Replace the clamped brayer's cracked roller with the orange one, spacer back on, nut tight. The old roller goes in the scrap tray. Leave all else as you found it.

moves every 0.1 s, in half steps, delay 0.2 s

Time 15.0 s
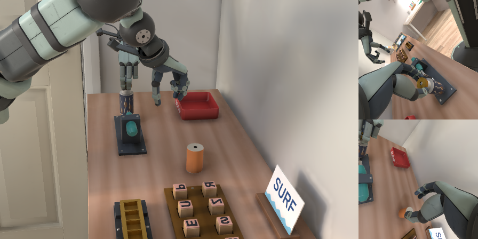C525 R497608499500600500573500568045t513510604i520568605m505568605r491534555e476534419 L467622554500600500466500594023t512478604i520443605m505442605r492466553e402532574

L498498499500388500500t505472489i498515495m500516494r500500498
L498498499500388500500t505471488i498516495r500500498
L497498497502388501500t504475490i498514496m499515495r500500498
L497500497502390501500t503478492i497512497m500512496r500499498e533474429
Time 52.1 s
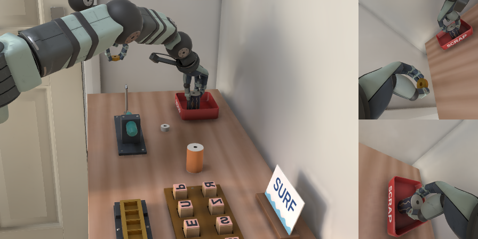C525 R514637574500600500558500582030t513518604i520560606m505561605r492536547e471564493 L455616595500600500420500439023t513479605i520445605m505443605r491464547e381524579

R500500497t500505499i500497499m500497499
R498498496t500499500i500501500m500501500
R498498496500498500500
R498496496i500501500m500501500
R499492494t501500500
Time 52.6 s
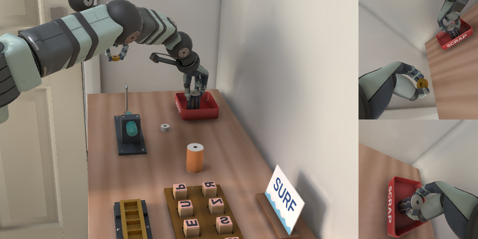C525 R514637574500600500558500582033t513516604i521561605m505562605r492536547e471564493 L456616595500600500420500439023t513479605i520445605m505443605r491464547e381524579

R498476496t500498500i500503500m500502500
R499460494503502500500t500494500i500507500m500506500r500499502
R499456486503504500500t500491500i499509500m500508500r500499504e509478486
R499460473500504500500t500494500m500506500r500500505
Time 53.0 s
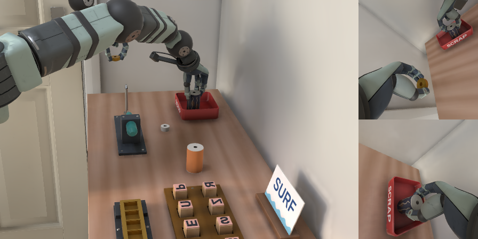C525 R514634574500600500557500582037t513514604i521563605m505564605r492536547e472561492 L456616595500600500420500439023t513479605i520445605m505443605r491464547e381524579

R499468448r500499505
R498474423500504500500r500499504
R498480405500506500500r500499503
R496486398500506500500
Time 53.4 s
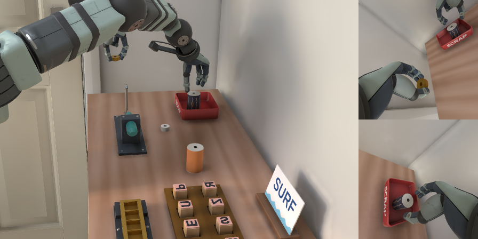C525 R514627566501600500559500581051t513508604i520571605m505571605r492534553e477551481 L455616595500600500420500439023t513479605i520445605m505443605r491464547e381524579

R496490395499504502500
R494494394499504502500
R496496395499506502500
R497500394499506502500e517490407
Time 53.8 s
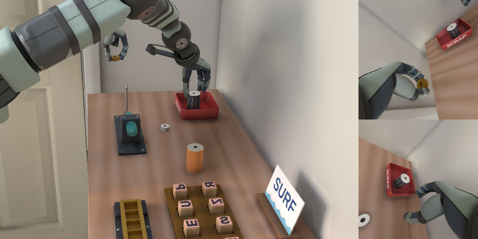C525 R513624547501600500562499578051t513507604i520571605m505571605r492534555e481544466 L456616595500600500420500439023t513479605i520445605m505443605r491464547e381524579

R496502395500504500500
R497502394500504500500
R496504395499506502500
R495508400499506502500
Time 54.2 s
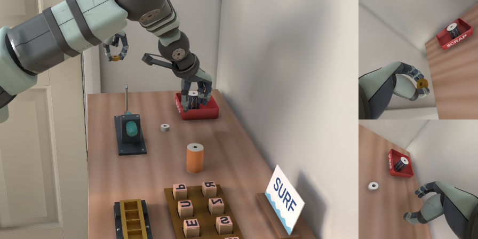C525 R513624522501600501565499576051t513507604i520571605m505571605r492534555e484540440 L456616595500600500420500439023t513479605i520445605m505443605r491464547e381524579

R497510407500504500500
R496512417500504500500
R496516439
R498516462499502502500
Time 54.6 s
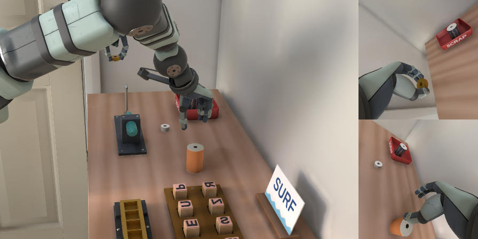C525 R512626501501600501568499573051t513507604i520571605m505571605r492534555e482542421 L456616594500600500420500439023t513479605i520445605m505443605r491464547e381524579

R498510483
hold
hold
hold
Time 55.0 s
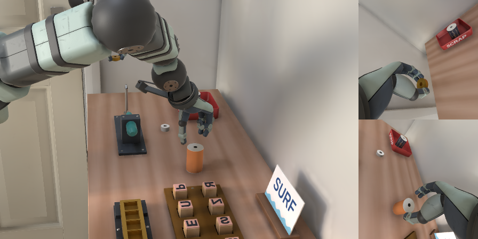C525 R512628494500600500569500572051t513507604i520571605m505571605r492534555e482544416 L456616594500600500420500439023t513479605i520445605m505443605r491464547e381524579

hold
Lt499485495i499504499m500508497
hold
R499498502
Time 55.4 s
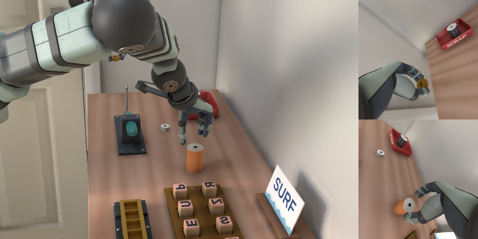C525 R512628494500600500569500572051t513507604i520571605m505571605r492534555e482544417 L456616594500600500420500439023t512479604i520445605m505443605r491464547e381524579

hold
hold
hold
R503518497
R507538495t500502500i500498500m500498500e515528504 Lt502486496i500505499
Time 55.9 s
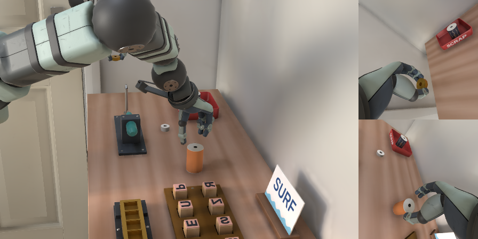C525 R512628494500600500569500572051t513507604i520571605m505571605r492534555e482544417 L456616594500600500420500439023t511479604i520444605m505443605r491464547e381524579

R505544497t500506500i500495500m500495500
R501536498t500509500i500492500m500492500
R496520499t500511500i500490500m500490500
R496506499t500502500i500499500m500499500
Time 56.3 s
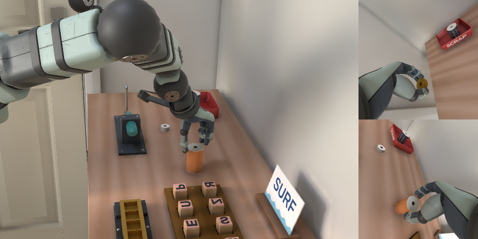C525 R513635494500600500569500572047t513509604i520569605m505569605r492534555e484548417 L456616594500600500420500439023t512479604i520444605m505443605r491464547e381524579

Rt500507499i500496499m500496499r500500499
R498498499501498498500t501514497i499494499m500493498r500500498
Rt501519495i499491498m500490497r500500497
R498498499500500500500
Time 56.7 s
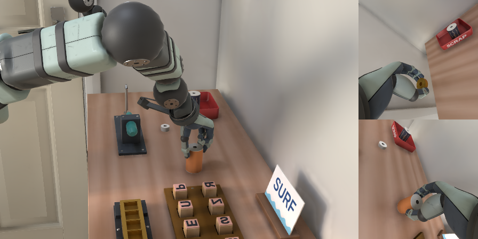C525 R513638494500600500569500572034t513516604i520563605m505563605r492534555e485549418 L456616594500600500420500439023t512479604i520444605m505443605r491464547e381524579

Rt501519495i499490498m500489497r500500498
Rr500500498
R499494502r500500498
R496470502r500500498
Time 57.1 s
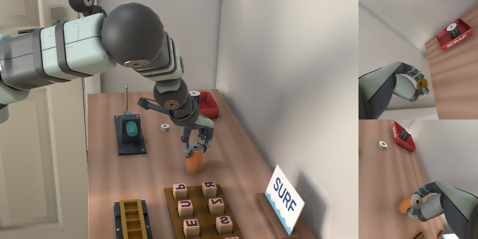C525 R513638493500600500569500573031t513518604i520561605m506562605r492534552e485550418 L456616594500600500420500439023t512479604i520444605m505443605r491464547e381524579

R493442505500498500500
R483424517500496500500m499490497r500501498
R472416534500494500500
R457422552498492499500
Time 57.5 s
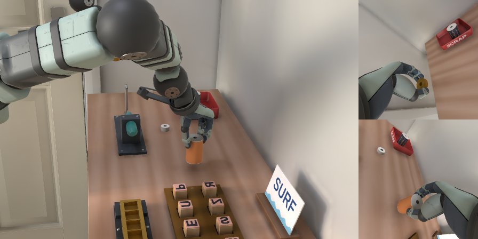C525 R512627495500600501568500574031t513518604i520561605m505562605r492534549e482544417 L456616594500600500420500439023t512479604i520444605m505443605r491464547e381524579

R447432568498492499500
R440446575500494500500r500501499e488458568
R437456580500494500500
R435464581500492500500 Lt502486497i499505499m500509497
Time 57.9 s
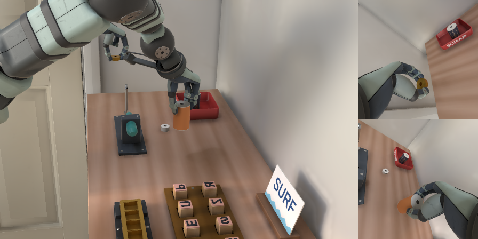C525 R501613509501600500564500577031t513518604i520561605m505562605r492535548e478533428 L456616595500600500420500439023t512479604i520444605m505443605r491464547e381524579

R433470585500492500500
R433478585500492500500
R432482586502492501500
R432486586502492501500
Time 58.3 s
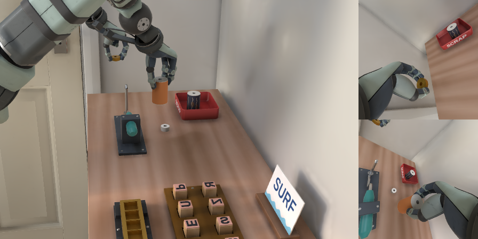C525 R487607527501600500559500581031t513518604i520561605m505562605r492536547e473525446 L456616595500600500420500439023t513479604i520444605m506443605r491464547e381524579

R433492585501494498500e473498586
R435498581501494498500
R442504574500494500500
R457508552500494500500
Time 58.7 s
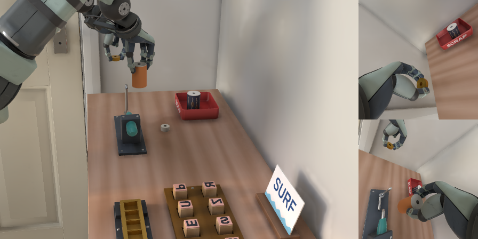C525 R473605546500600500555500584031t513518604i520561605m505562605r492536547e467524464 L456616595500600500420500439023t513479604i520444605m506443605r491464547e381524579

R472512531
R487508513
hold
R500500497
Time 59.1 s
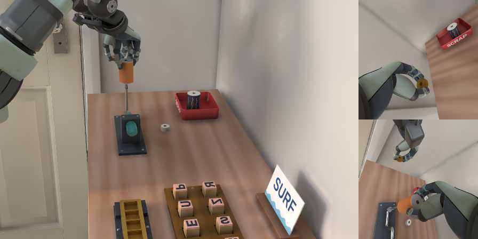C525 R466608555500600499553500585031t513518604i520561605m505562605r492536547e463525473 L455616595500600500420500439023t513479604i520444605m506443605r491464547e381524579

hold
hold
R500504497
R501510496
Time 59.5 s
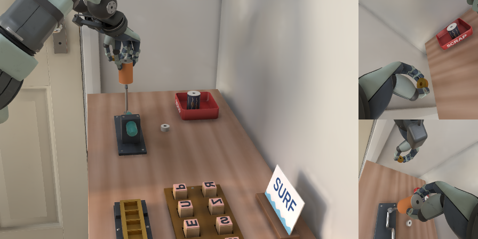C525 R466608555500600500553500585031t513518604i520561605m505562605r492536547e463526474 L456616595500600500420500439023t513479604i520444605m506443605r491464547e381524579

R501514496
R501512496
R500506497
hold
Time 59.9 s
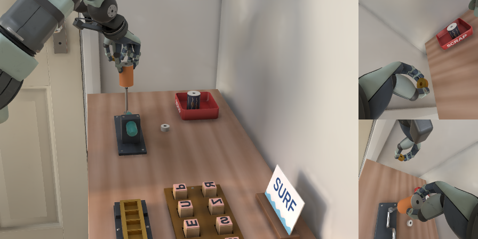C525 R467610555500600500553500585031t513518604i520561605m505562605r492536547e464527474 L456616595500600500420500439023t513479604i520444605m506443605r491464547e381524579

hold
hold
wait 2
R501498496t500519495
hold
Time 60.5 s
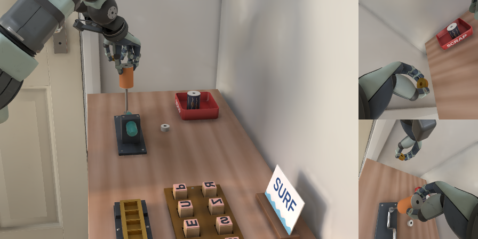C525 R467611555500600500553500585031t513518604i520561605m505562605r492536547e464527475 L456616595500600500420500439023t513479604i520444605m506443605r491464547e381524579

hold
hold
R498512496
R498530496
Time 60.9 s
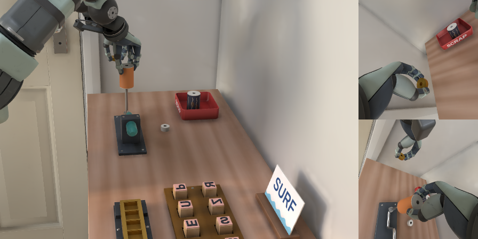C525 R467611555500600500553500585031t512518604i520561605m505562605r492536547e464527474 L456616595500600500420500439023t513479604i520444605m506443605r491464547e381524579

R500548497
R500560497
R500562497
R500556497
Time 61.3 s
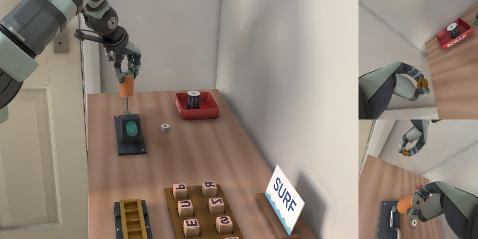C525 R467620555500600500553500585031t512518604i520561605m505562605r492536547e466532478 L456616595500600500420500439023t513479604i520444605m506443605r491464547e381524579

R501544496
R501530496
R501516496
hold
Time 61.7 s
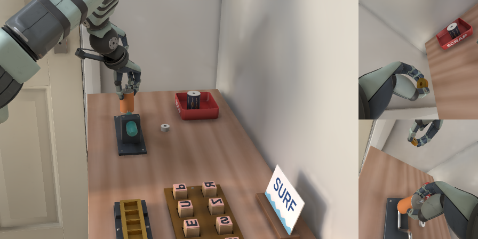C525 R467631555500600500553500585031t512518604i520561605m505562605r492536547e468537482 L455616595500600500420500439023t513479604i520444605m506443605r491464547e381524579

hold
hold
R501502496500498500500t501510498i500496499m500495499e507508498
Rt500501500i500500501m500500501e508508496
Rt500499500i500501500m500501500
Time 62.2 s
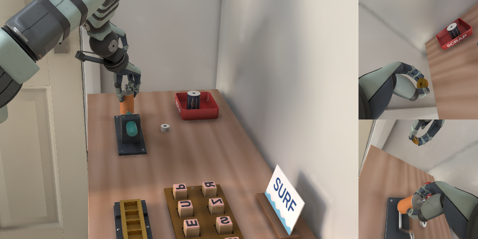C525 R467631555500600500553500585031t512518604i520561605m505561605r492536547e468538482 L455616595500600500420500439023t513479604i520444605m506443605r491464547e381524579

R500500497
R500498497500498500500t499500500i500501500m500501500
R498494496t499500500i500501500m500501500 Lt500485496
R498476496500500500500t500496500i500505500m500505500
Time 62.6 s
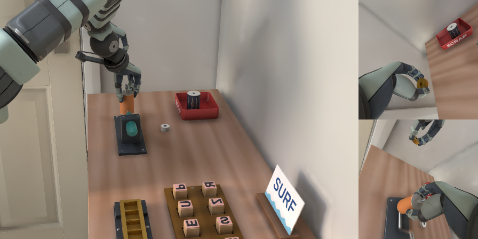C525 R467631555500600500552500585034t513516604i520562605m505563605r492536547e468538482 L456616595500600500420500439023t513479604i520444605m506443605r491464547e381524579

R500454497500504500500t500494500i500505500r500499504
R500440497t500496500
R505442494i500501500r500499505
R520458488r500499505
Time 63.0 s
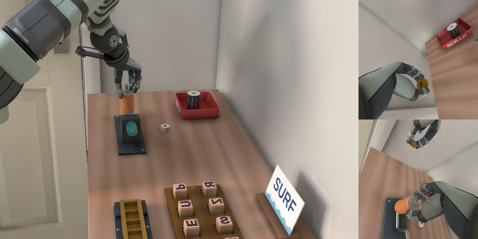C525 R467624554500600500553500585043t512511604i520567605m505567605r492535549e467533479 L456616595500600500420500439023t513479604i520444605m506443605r491464547e381524579

R538480482500502500500t500503500i500498500m500498500
R559508476502504501500t501502500i500499500m500499500
R573532472502504501500t501507500i500497500m500497500
R577550470500504500500t500501500i500499500m500499500
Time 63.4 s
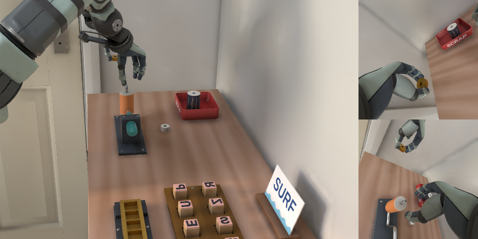C525 R473617552500600500553500585042t512512604i520567605m505567605r492534555e469531472 L455616595500600500420500439023t513479604i520444605m506443605r491464547e381524579

R573562472500506500500t500502500i500498500m500498500
R557568475t500509499i500494500m500495499r500500499e539554493
R542570480500504500500t500501500i500499500m500499500r500500501e534554500
R523556488t500498500e521542507
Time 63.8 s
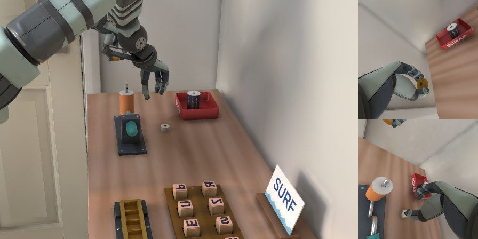C525 R489629546500600500557500582037t513515604i520565605m505565605r492534555e478540469 L456616595500600500420500439023t513479604i520444605m506443605r491464547e381524579

R509538495501502498500i500502500r500500501e511530509
R503518497
hold
R498498499
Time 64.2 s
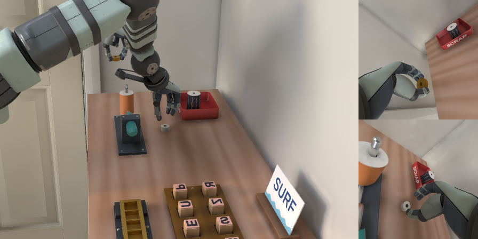C525 R494640545500600500558500581035t513516604i520564605m505564605r492534556e481546470 L456616595500600500420500439023t513479604i520444605m506443605r491464547e381524579

hold
hold
hold
R500516497t500503500i500497500m500497500
R498532496t500505500i500498500m500498500r500500499
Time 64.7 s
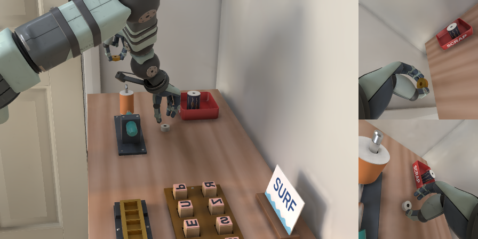C525 R494641545500600501558499581036t513515604i520564605m505564605r492534556e481547470 L456616595500600500420500439023t513479604i520444605m506443605r491464547e381524579

R499534494t500501500r499500500
R501526496t500501500i500499500m500499500
R500516497t500505499i500496499m500497499r500500499
Rt500502500i500497500m501497500r501500500
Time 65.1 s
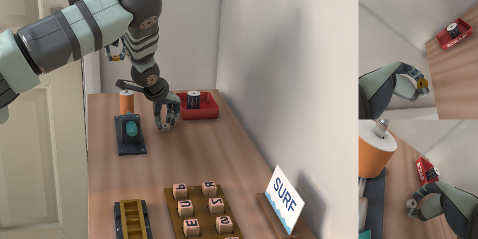C525 R494647544500600501558499581031t513518604i520562605m505562605r491534555e482551472 L456616595500600500420500439023t513479604i520444605m506443605r491464547e381524579

R498500499500498500500t500503500i500496500m501496500
Rt500503501i500496501m500496501
R500498497i500496500m500495500
R500498497500498500500t500504500i500495500m500495500
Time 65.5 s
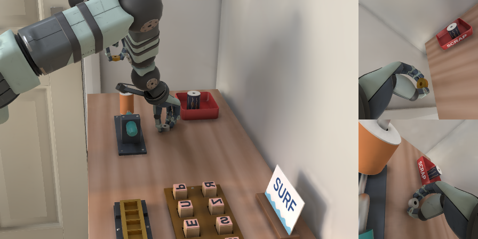C525 R494648544500600501557500582024t513521604i520557605m506558605r492534555e482551472 L455616595500600500420500439023t513479604i520444605m506443605r491464547e381524579

Rt500502499i500498499m500499499
Rt500507498i500496499m500498499r499500499
Rt501512496i499495498m500496498r500500497
Rt501513496i499494498m500494498
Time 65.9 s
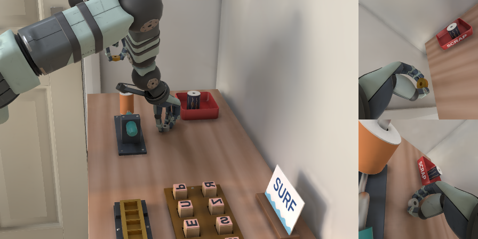C525 R494648544500600500557500582019t513523604i520554605m505555605r492534555e482551472 L456616595500600500420500439023t513479604i520444605m506443605r491464547e381524579

R498494499t501512497
R498474499t501511497r500500498
R496448499r500500498
R489424501r500500498 Lt502485496
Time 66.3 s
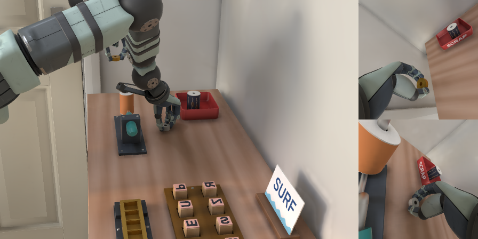C525 R494646544500600500557500582017t513524604i520554605m506554605r492534552e482550471 L456616595500600500420500439023t513479604i520444605m506443605r491464547e381524579

R481408505500498500500r500500498
R464406509500496500500
R450412516500496500500r500500498e470452499
R435428522
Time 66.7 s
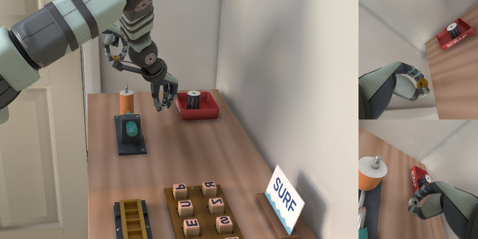C525 R490628546500600501555499583017t513524604i520554605m506554605r492534550e477538468 L456616595500600500420500439023t513479604i520444605m506443605r491464547e381524579

R424444526499498502500
R420466528498496499500r499501499
R427486525
R446504518500498500500
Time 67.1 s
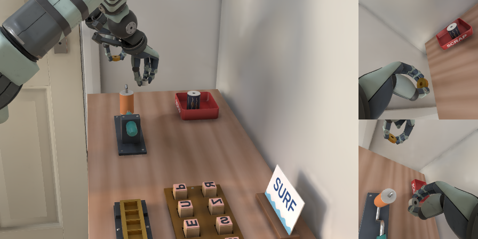C525 R477616551500600500554500584017t513524604i520554605m506554605r492534548e471531470 L456616595500600500420500439023t513479604i520444605m506443605r491464547e381524579

R467514509
R486512501r500501499
hold
R500500497
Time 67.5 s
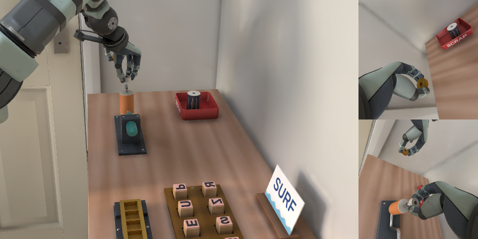C525 R466618554500600500553500585017t513524604i520554605m506554605r491535547e465530477 L456616595500600500420500439023t513479604i520444605m506443605r491464547e381524579

hold
hold
R500504497
R500512497
R500514497 Lt500485496m499509497
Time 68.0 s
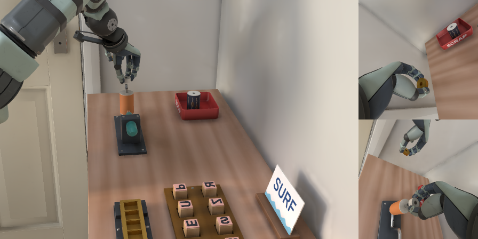C525 R466618554500600500553500585017t513524604i520554605m506554605r491536547e465530477 L455616595500600500420500439023t513479604i520444605m506443605r491464547e381524579

R498510499
R498504499
hold
hold
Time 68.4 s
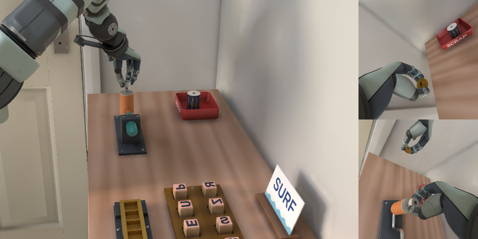C525 R467621555500600500553500585017t513524604i520554605m506554605r491536547e466531478 L456616595500600500420500439023t513479604i520444605m505443605r491464547e381524579

R498508496
R498520496
R500524497
R501522496
R500512497
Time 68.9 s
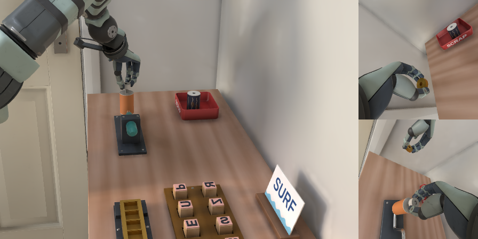C525 R466623555500600500553500585017t513524604i520554605m506554605r491536547e466532479 L455616595500600500420500439023t513479604i520444605m505443605r491464547e381524579

hold
hold
hold
Rt502508498i499495499m499496498
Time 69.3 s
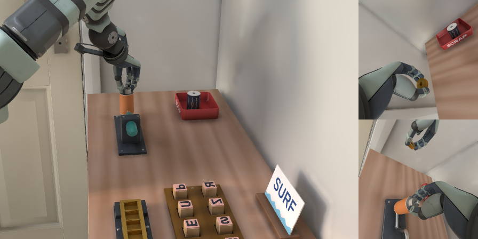C525 R466626555500600500553500585017t513524604i520554605m506554605r491536547e466534480 L455616595500600500420500439023t513479604i520444605m505443605r491464547e381524579

R500500497500498500500t501503500i500498500m500499500
R500498497t500499500i500501500m500501500
R500498497500498500500
R498496496i500501500m500501500
R498492496i500499500m500499500
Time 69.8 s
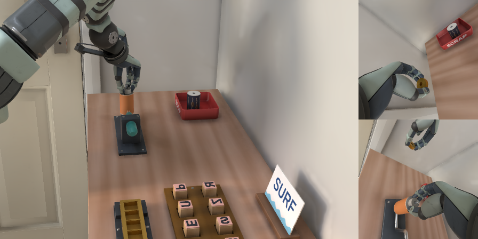C525 R467626555500600500552500585019t513523604i520554605m505555605r491536547e467534480 L456616595500600500420500439023t513479604i520444605m505443605r491464547e381524579

R500474497t500499500i500501500m500501500
R502456494502502501500t500495500i500506500m500506500 Lt499486496i499506499
R511438478500506500500t500490500i500511500m500511500r500499504e501472462
R520434454500508500500t500489500i500511500m500511500r501498505 L501498493
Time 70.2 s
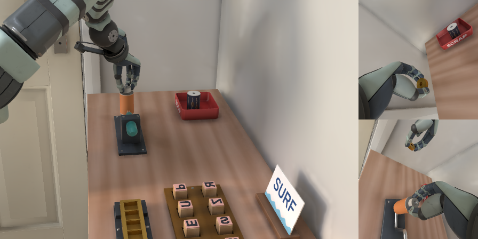C525 R467622554500600500552500586021t513522604i520555605m505556605r491536547e466531478 L456616595500600500420500439023t513479604i520444605m505443605r491464547e381524579

R533452431500508500500r501498506 L505496478500490500500
R544478415500510500500r500499505 L511494462500480500500
R549492406500512500500 L516494446502472501500
R549492406500514500500 L521494434502464501500
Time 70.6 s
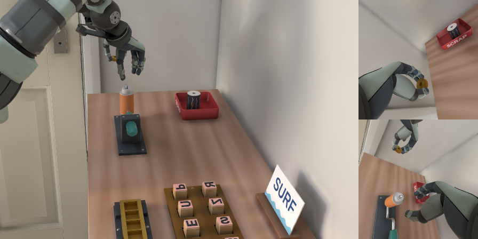C525 R472611544500600500556500583044t513511604i520567605m505568605r492533552e468525463 L456616592500600500424500436023t512479604i520444605m505443605r491464547e384522576

R548492407500512500500 L520492428500462500500
R547492409500512500500e521508411 L519490430500462500500
R547492409499512502500r500500501 L519490430500460500500
R545492410499512502500 L520492431501460498500t502485496
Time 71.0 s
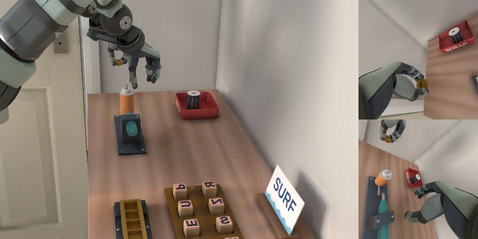C525 R483610524500600500564499577045t513510604i520568605m505568605r491533555e473525444 L461615579500600500442500418023t512479604i520445605m505443605r491464547e398519561

R543494416500512500500 L520494431500462500500
R537494427500510500500 L518494434500464500500
R527494445498508499500 L517498439500464500500
R516496464 L515504447500466500500
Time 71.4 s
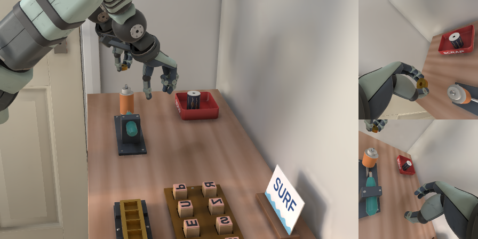C525 R493608505500600501571500571045t513510604i520568605m505568605r491533556e473528425 L465613564500600500468500405023t512479604i520444606m505443605r491464547e409521546

R507498485500502500500 L508516465500476500500
R500498497 L503524484500484500500
L499518494
L497506500
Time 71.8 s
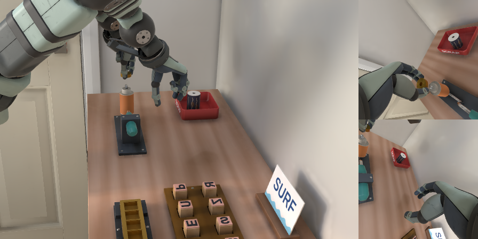C525 R497608498500600501573500569045t513510604i520568605m505568605r491533556e473530420 L468615554500600501488500401023t512479604i520444606m505443605r491464547e415525538

R497498500
hold
hold
hold
